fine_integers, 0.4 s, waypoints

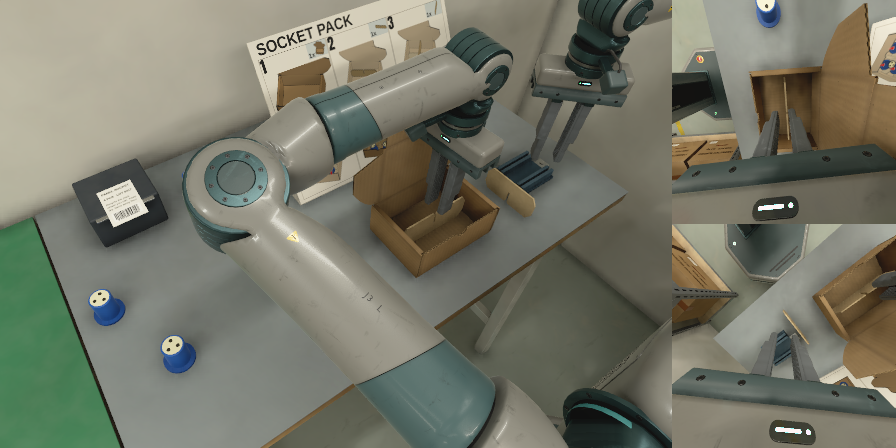R 438 -191 135, 0 0 -100, 72 69 0, 26. L 479 12 97, 2 -1 -100, 100 9 1, 18. Base. Camera 136 455 694, 52 -36 -78, -56 -83 0
43776,-19093,13475,-12292,-28871,-38,2589,47875,1232,9715,21132,23021,77,1818,0,0,0

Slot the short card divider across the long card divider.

43796,-17424,11624,-4616,-31008,3,2589,46568,7364,10833,14533,26706,88,5818,-4,-1,0
